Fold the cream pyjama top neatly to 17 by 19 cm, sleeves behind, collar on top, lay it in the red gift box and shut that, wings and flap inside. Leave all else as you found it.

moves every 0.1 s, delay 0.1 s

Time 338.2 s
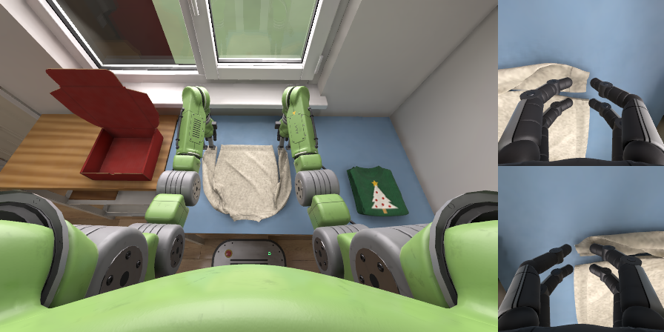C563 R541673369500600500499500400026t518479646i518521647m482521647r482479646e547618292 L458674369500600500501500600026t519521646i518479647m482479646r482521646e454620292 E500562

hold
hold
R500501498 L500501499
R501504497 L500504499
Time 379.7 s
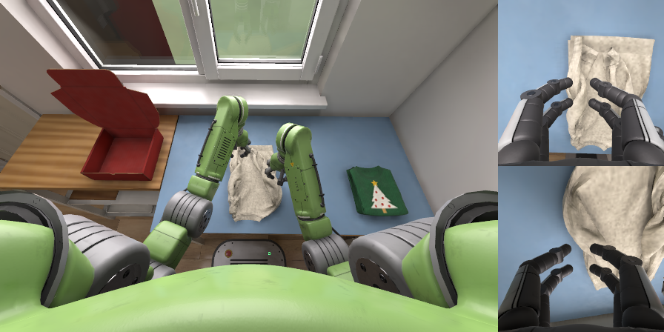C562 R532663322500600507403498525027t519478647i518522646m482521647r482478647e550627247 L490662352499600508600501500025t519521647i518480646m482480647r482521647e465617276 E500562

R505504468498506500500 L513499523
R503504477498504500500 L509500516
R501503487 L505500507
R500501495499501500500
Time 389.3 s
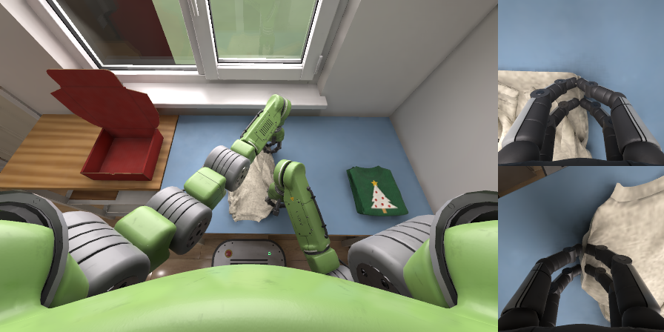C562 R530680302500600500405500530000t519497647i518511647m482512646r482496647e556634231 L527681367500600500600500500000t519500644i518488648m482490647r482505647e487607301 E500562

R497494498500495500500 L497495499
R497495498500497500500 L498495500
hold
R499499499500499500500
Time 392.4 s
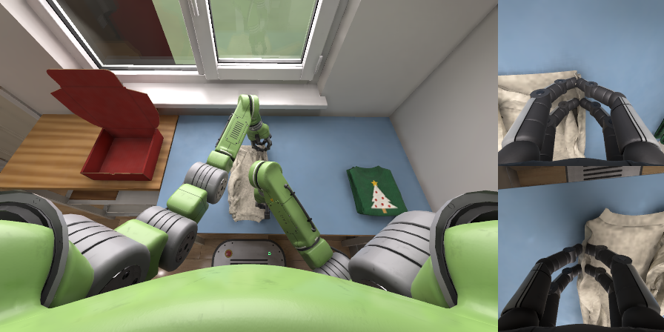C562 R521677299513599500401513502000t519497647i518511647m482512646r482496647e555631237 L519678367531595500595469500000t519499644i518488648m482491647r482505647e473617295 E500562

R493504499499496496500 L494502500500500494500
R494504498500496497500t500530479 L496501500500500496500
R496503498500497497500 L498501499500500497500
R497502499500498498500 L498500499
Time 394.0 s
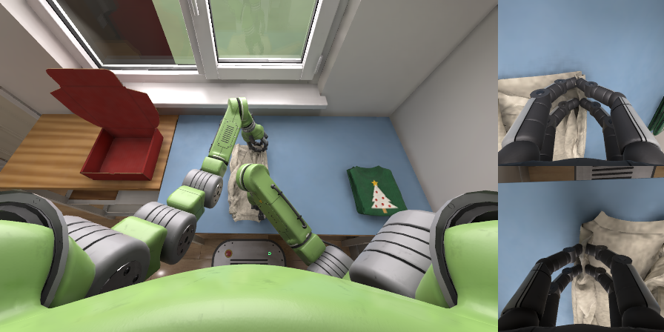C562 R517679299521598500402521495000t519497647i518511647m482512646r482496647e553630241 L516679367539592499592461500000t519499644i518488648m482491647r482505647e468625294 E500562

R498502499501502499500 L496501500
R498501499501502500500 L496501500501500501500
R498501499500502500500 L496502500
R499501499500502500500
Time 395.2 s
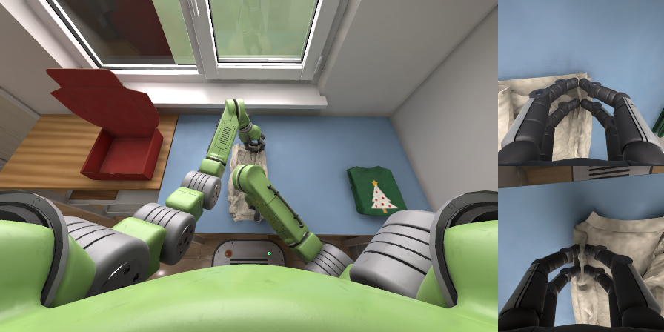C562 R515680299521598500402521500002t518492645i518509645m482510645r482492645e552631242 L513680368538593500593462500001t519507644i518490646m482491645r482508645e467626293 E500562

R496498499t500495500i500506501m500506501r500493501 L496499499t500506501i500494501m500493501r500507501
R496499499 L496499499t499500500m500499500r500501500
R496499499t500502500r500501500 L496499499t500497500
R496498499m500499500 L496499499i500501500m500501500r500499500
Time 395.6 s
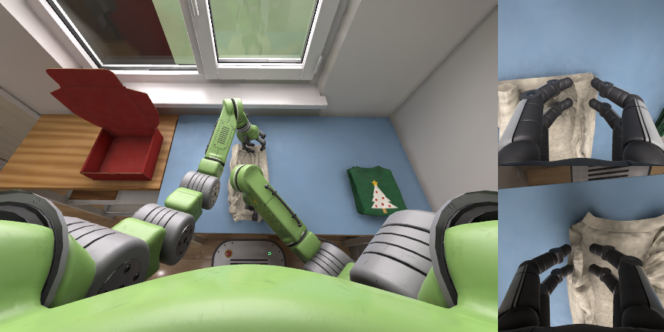C562 R514680299521598500402521500026t518479646i518521646m482520646r482479646e552631243 L511680368538593500593462500026t519522647i518479647m482479646r482521646e466626293 E500562

Rt500503499i500494498m500494498r500506498 Lt500499500
Rt500508498i500486496m500486496r500513496
Rt500499501i500501501m500501501r500499501
Ri500505502r500495502
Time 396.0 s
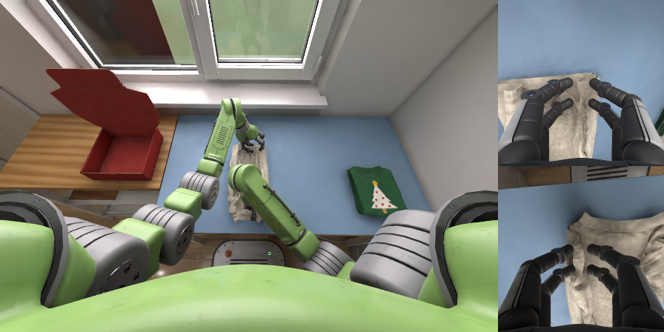C562 R513679299521598500402521500015t518483645i518515645m482514645r482485645e551631243 L510679368538593500593462500024t518520647i518480647m482480646r482520646e466626293 E500562

hold
hold
Rm500501500
hold
hold
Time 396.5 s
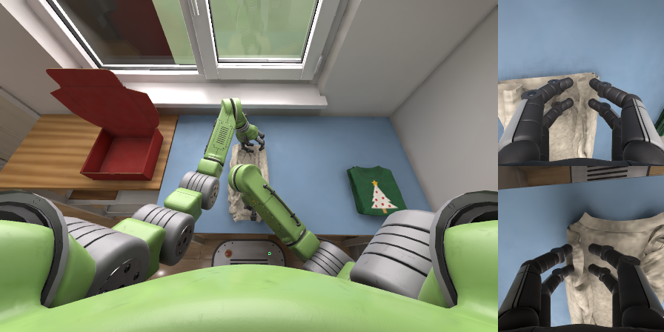C562 R513679299521598500402521500023t518480647i518519647m482519647r482480647e551631243 L510679368538593500593462500024t518520647i518480647m482480646r482520646e466626293 E500562

L500498499
R497500500 L498495499
R494499499 L497492499
R491498499e496496504 L495490499500499501500e499500501
R490498499e496495504 L494488499499497501500
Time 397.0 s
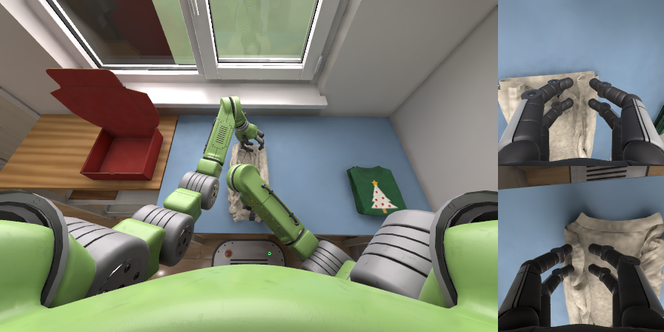C562 R511679299521598500402521500023t518480647i518519647m482520647r482480647e550631244 L509677368538593501593462500024t518520647i518480647m482480646r482520646e466626293 E500562

R491497499500500501500e497498503 L494488500498496502500
R493495499500500502500e498498502 L495489500498495502500e501496503
R495493499500500503500e500497500 L495490500498495503500e501499505
R496491499501500503500e501496499 L494491501498495503500e501498505
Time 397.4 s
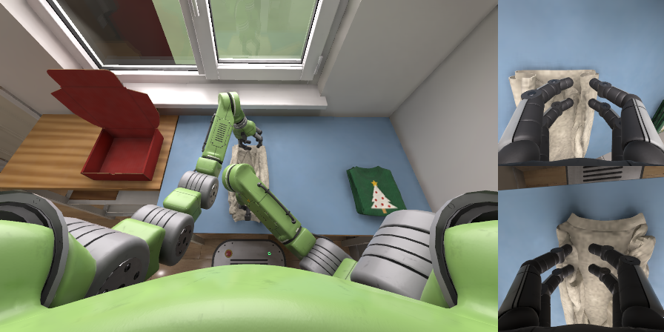C562 R507678299520598500402520500023t518480647i518519647m482520647r482480647e549629245 L507673368535594501593465508024t518520647i518480647m482480646r482520646e466626293 E500562

R497489499501500503500e501495499 L495492502498495502500e500496505
R497487500500500503500e500498500 L495494501498495502500e500494504
R498489500500500503500e501492499 L496497501498496502500e500497502
R499492499 L497499501499497502500
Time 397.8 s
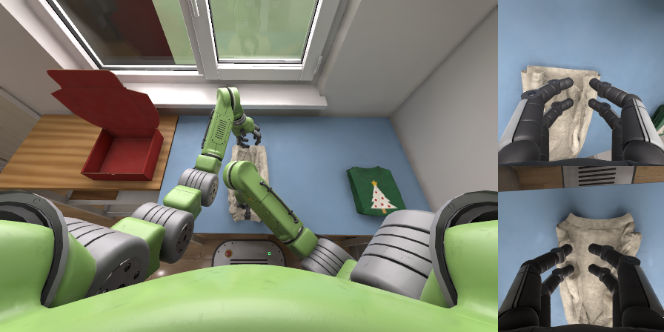C562 R506674299515599500401515500023t518480647i518519647m482520647r482480647e549628245 L504671369532595500594469516024t518520647i518480647m482480646r482520646e466625295 E500562

R500496498
R500498499 L500499499
hold
hold
R504497500500498501500t500498500i500503500m500503500r500498500 L498498499500498500500t500503500i500497500m500497500r500503500
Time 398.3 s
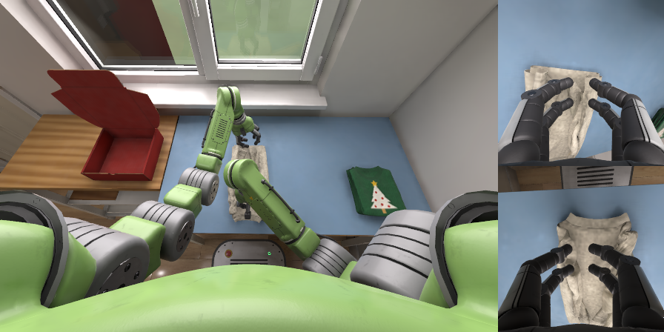C562 R506672299514599500401514500023t518480647i518519647m482520647r482480647e550626245 L504671369530595500594470517024t518520647i518480647m482480646r482520646e466625295 E500562

R509495502501496502500t500492500i500508500m500508500r500492500 L496497499499496500500t500508500i500492500m500492500r500508500
R514493504502494502500i500508500 L495495499499494501500
R518491505501491503500 L494494500499493501500
R521488508502489503500 L491493500499490502500
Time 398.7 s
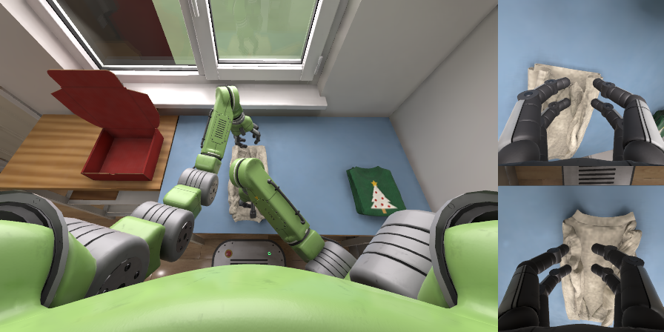C563 R509670300512599502401512495036t518474647i518525647m482525647r482475647e552625242 L502670369530595501593471523036t518526647i518474647m482474646r482526646e465625295 E500562

R524487510502488504500 L489493500499488502500
R525487512503486505500 L488493500498487502500
R525489514503484504500 L487493500498486502500
R521493516502484502500 L487493500498485502500
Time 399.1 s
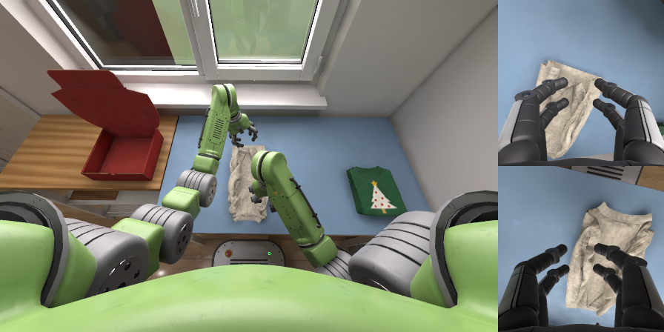C562 R519665305504600506403505476040t518472647i518528647m482527647r482473647e555624237 L498667370527596503588474539039t518528647i518472647m482472646r482528646e464625294 E500562

R518496517501484501500 L487494500498485502500
R515497518501483499500 L487496500498486502500
R514498519501483498500 L487496500498486502500
R514498520501483498500 L487496499498485502500
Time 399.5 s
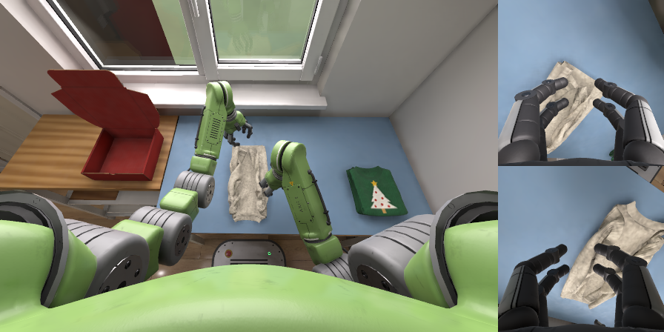C562 R527663312499600508412503453040t518472647i518528647m482527647r482473647e553622238 L492665370523597506578477558039t518528647i518472647m482472646r482528646e463626294 E500562

R514498521500483498500 L486496499498485503500
R512498522500483498500 L487497499498486503500
R511498523501483498500 L487498499498486502500
R510499524501483498500 L487499499498485502500
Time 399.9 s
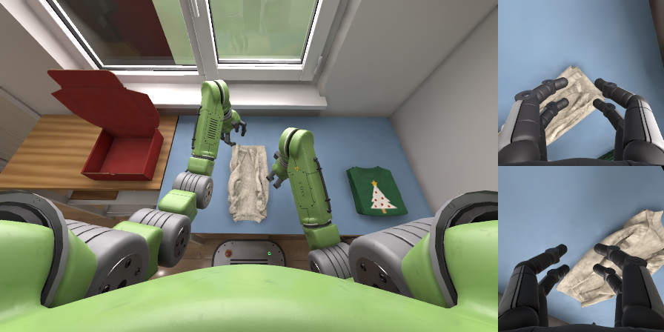C562 R533662322500600508427505432040t518472647i518528647m482527647r482473647e551620245 L486663370518598508564482575039t518528647i518472647m482472646r482528646e461626293 E500562

R509499525501483499500 L486499499498485502500
R508498525501483499500 L487499498499485502500
R506498526501483498500 L487500497500485503500
R504499526501483498500 L487501495500486503500
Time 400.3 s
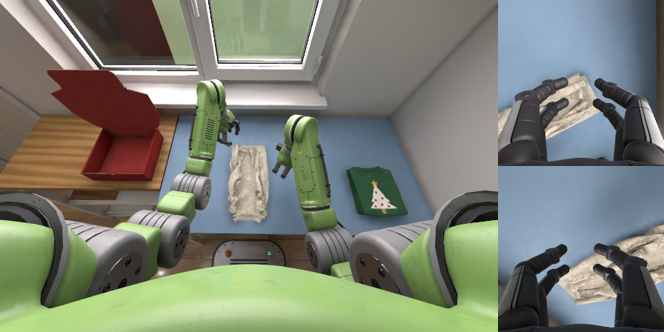C563 R537662333499600508447507415040t518472647i518528647m482527647r482473647e550619254 L480663370514599509545485588039t518528647i518472647m482472646r482528646e460627292 E500562

R502500527501483498500 L487503493500486502500
R499502528502484498500 L487504492501485502500
R497504529503484498500 L487505490500485503500
R495507528503484498500 L487505490500486503500
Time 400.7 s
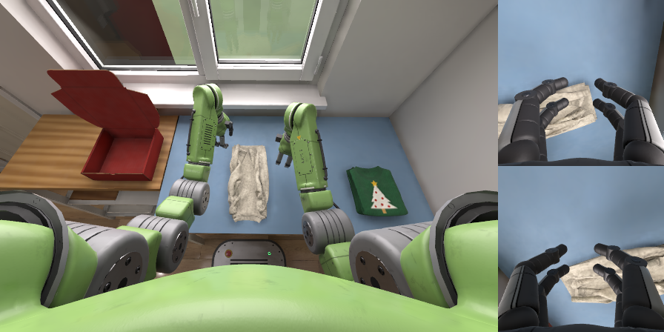C563 R538663346500600509471509405040t518472647i518528647m482527647r482473647e548617265 L474665368508599512525486596039t518528647i518472647m482472646r482528646e459629288 E500562

R495508527503486499500 L489505491500488502500
R494508523503489499500 L491505492500490501500
R494508519502491499500 L492504493500491501500
R495506514502493499500 L494503494500493501500
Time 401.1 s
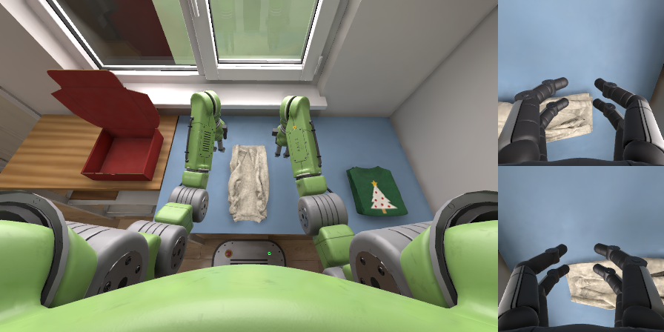C563 R536666358500599512492512401040t518472647i518528647m482527647r482473647e547616274 L469667364503599513507486599039t518528647i518472647m482472646r482528646e458632284 E500562

R497503510502495500500 L496502495500496501500
R498502505501497500500 L498501497500498501500
R499500501501499500500
hold
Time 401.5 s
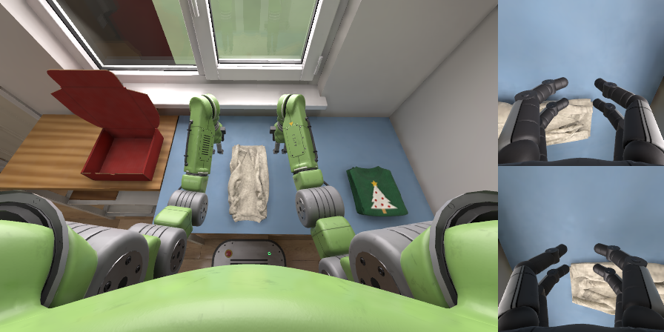C563 R535668363500599513500513401040t518472647i518528647m482527647r482473647e546616278 L467668362500599514500486599039t518528647i518472647m482472646r482528646e458633282 E500562

hold
hold
L499499492500500499500t500498500i500502500m500502500r500498500
L498499484499500498500t500496499i500506499m500506499r500494499
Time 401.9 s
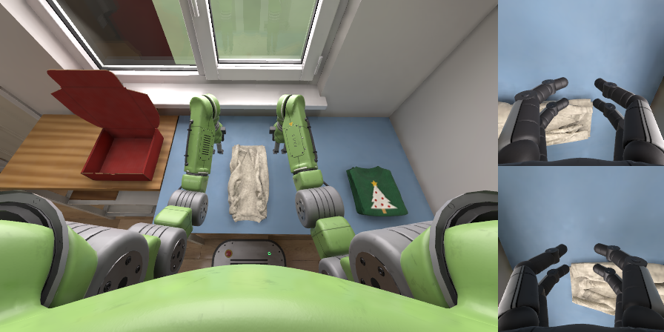C563 R535668363500599514500514401040t518472647i518528647m482527647r482473647e546617278 L467668362500599514500486599039t518528647i518472647m482472646r482528646e458633282 E500562

L497501473498500497500t500499500i500502500m500502500r500498500
L497502466497500496500
L498505463496500495500
L499506463496501495500i500499500
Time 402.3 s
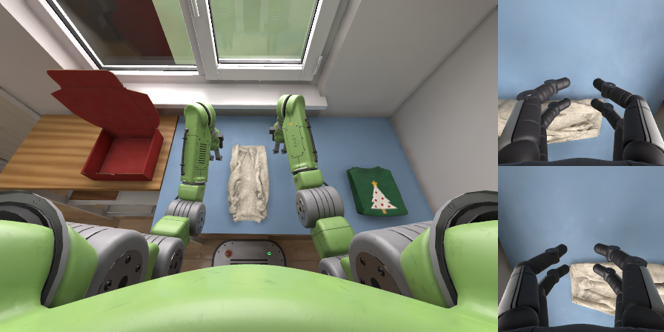C563 R535668363500599514500514401040t518472647i518528647m482527647r482473647e546617278 L466669352504599511499489599034t518526646i518475646m482475646r482525646e456636274 E500562

L499507464496501495500m500499500
L499508465496500495500
L501510466496500496500
L502511467496500497500
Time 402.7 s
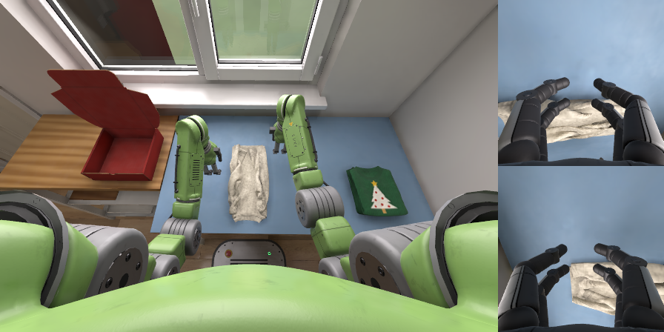C563 R535668363500599514500514401040t518472647i518528647m482527647r482473647e546617278 L466672337512599506499494600036t518526646i518475646m482474646r482525646e454639261 E500562

L504514467497501497500
L506517469497501497500
L506515476
L505510484499500499500
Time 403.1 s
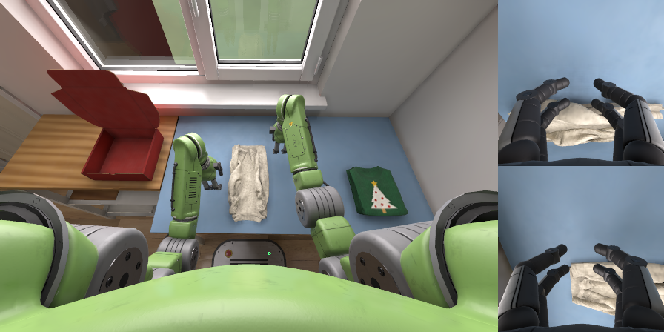C562 R535668363500599514500514401040t518472647i518528647m482527647r482473647e546617279 L468678323516599501500499600036t518526646i518475646m482474646r482525646e453642249 E500562

L503505491
hold
hold
hold
L501500498t500498500i500501500m500501500r500499500
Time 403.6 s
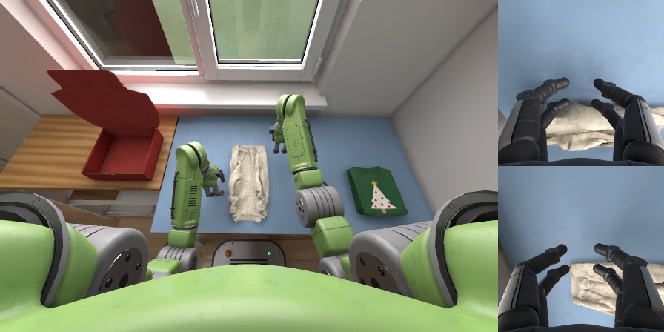C562 R535668363500599514500514401040t518472647i518528647m482527647r482473647e546617279 L469681318517598501500499600036t518526646i518475646m482474646r482525646e453643245 E500562

L502501496t500492498i500511497m500511497r500489497
L503503495t500498500i500502500m500502500r500498500
L505503494499500500500t500495499i500507499m500507499r500493499
L506502494t500486495i500519493m500519493r500481493
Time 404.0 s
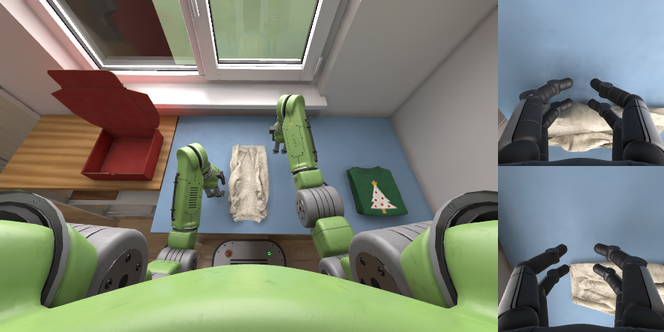C562 R535668363500599514500514401040t518472647i518528647m482527647r482473647e546617279 L470682317517598500500500600026t518522646i518480645m482479645r482520645e453643244 E500562

L507502495t500497499i500504499m500504499r500496499
L508501496t500506503i500492503m500493503r500508503
L509499497500500501500t500509504
L509498498500500502500
